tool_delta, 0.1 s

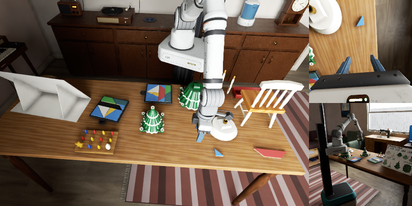R 211 637 448, 0 100 1, -13 1 -99, 60. Base. Camera 774, 1 71 71, 100 -2 0

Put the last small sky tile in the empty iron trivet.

R498495494499501500499 B505498546
